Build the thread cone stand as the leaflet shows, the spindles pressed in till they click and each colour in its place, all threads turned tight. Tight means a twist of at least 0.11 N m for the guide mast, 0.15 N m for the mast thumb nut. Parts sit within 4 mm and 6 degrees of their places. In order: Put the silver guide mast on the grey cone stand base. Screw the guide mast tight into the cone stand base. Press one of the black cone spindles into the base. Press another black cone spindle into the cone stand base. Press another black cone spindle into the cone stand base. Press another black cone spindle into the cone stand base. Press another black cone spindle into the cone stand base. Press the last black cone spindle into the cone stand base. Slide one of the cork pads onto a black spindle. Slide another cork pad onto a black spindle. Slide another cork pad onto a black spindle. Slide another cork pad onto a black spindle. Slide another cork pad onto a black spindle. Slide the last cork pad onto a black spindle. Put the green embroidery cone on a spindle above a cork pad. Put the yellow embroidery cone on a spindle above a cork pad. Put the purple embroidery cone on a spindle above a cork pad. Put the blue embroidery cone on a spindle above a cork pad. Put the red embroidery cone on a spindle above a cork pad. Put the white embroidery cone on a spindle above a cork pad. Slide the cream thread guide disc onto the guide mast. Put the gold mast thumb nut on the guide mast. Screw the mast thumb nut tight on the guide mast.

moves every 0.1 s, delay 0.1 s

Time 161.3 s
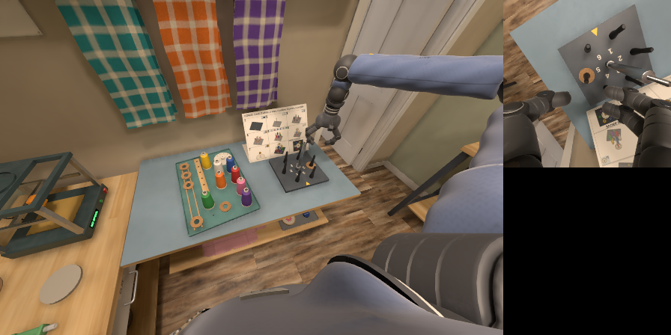C547 R588636425499600501403499523051t500463661i515536663m485536663e655532342

R489460497e493480503
R475462495e486472508
R461469491499502499500e480470513
R452482490499504499500e474469517
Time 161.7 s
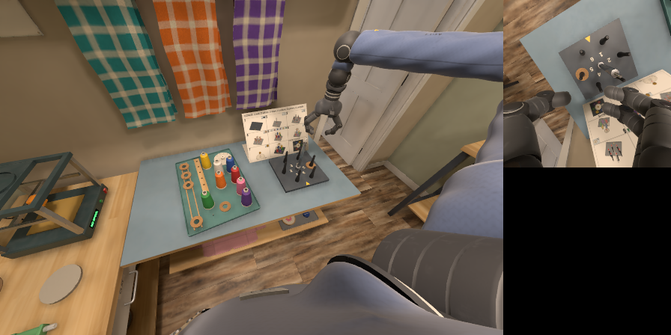C547 R575620423500600500403500525051t500463661i515536663m485536663e650520345

R448495489500505500500e473478519
R447505489500505500500e474490521
R449511488500505500500e473498523
R448513488500506501500e471500524
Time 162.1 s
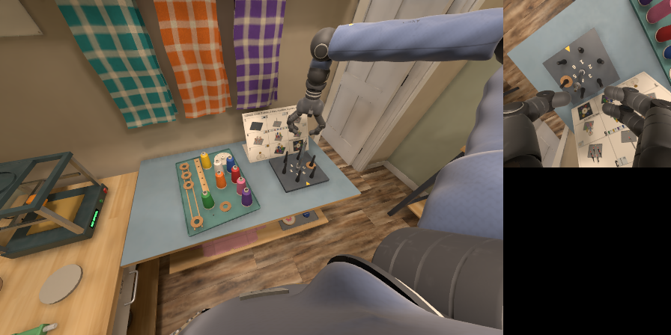C547 R556622419501600500405501531051t500463661i515536663m485536663e638513354

R447513489500506501500e470501524
R447513488500505501500e468502524
R447513488500505501500e468504523
R448512489500505501500e468504522
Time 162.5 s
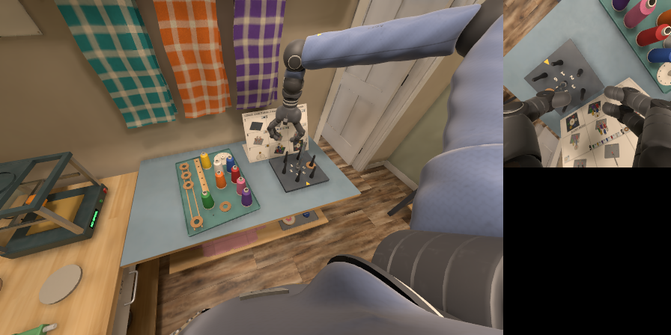C547 R533629415501600500408501539051t500463661i515536663m485536663e623512365

R448513489500506501500e465505522
R448513488500506501500e462506522
R447513488500505501500e462507521
R448513489501505501500e460509520
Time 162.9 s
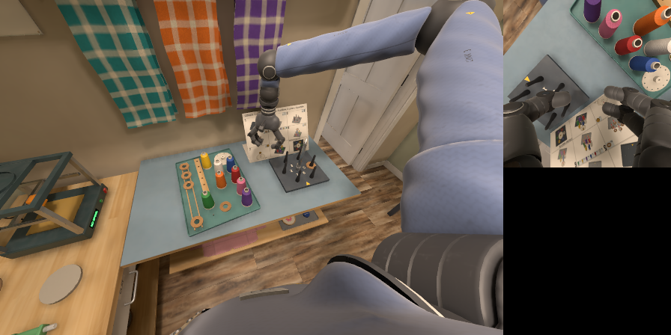C547 R510635410501600500412501547051t500463661i515536663m485536663e605513375

R448513489501505501500e459509518
R448512488500505501500e458510517
R448512488500505501500e457511516
R448513489500506501500e456510514
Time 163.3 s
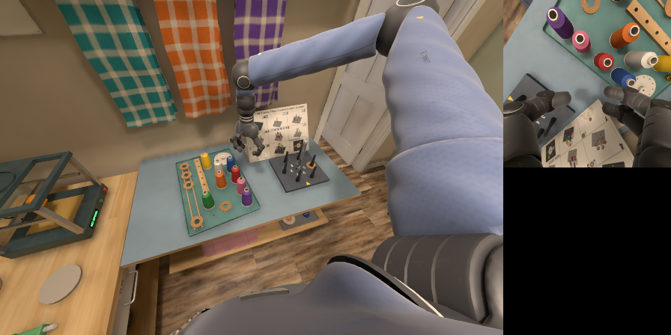C547 R488641406500600500416500554051t500463661i515536663m485536663e586516382

R449513489501506500500
R448513489501505501500
R448513488500505501500
R448513488500505501500e453515508
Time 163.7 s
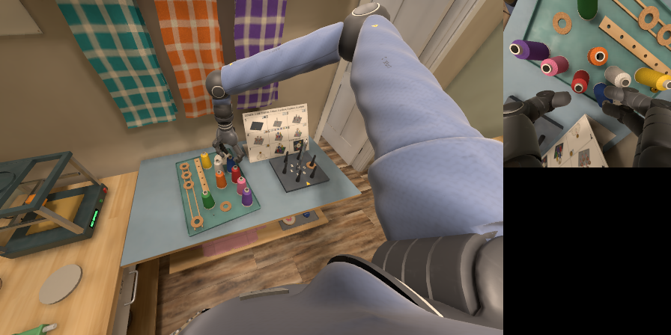C547 R466648401500600499421501561051t500463661i515536663m485536663e565521388

R448513488501505501500e451512505
R448513488501506500500e450513503
R448513488501506500500e452518502
R448513489501505501500e453519500
